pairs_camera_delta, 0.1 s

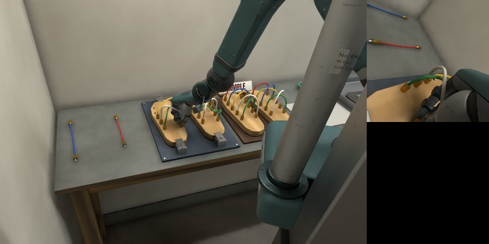R -6 -2 918, -5 77 64, -77 -44 47, 0, tips 14 39 125, 22 54 124, 4 50 122. Base. Camera 612, 6 -79 -61

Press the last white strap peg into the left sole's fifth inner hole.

position x=-1 y=+0 z=+0 rotation rx=-0.5 ry=+0.3 rz=-0.4 thumb thumb_x=+1 thumb_y=+2 thumb_z=-1 index index_x=-1 index_y=+3 index_z=+1 middle middle_x=+0 middle_y=+2 middle_z=+4 | base forward=+0 left=+0 turn_left=+0.0
